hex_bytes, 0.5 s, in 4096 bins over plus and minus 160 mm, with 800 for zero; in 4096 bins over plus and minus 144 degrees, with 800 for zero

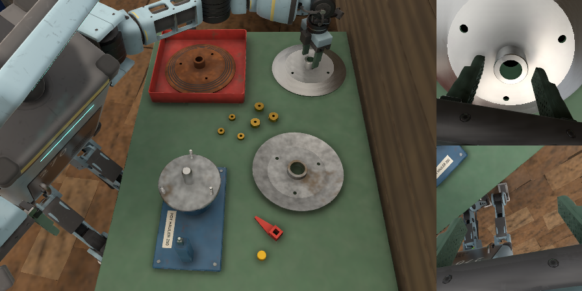R -330 527 143, 0 100 0, -49 0 -87, 110. L 259 829 881, 0 100 0, 34 1 -94, 58. Base. Camera 882, -5 84 55, 100 6 0

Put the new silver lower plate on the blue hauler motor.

80080080080080080000080880F8D67FC804800D66800800800
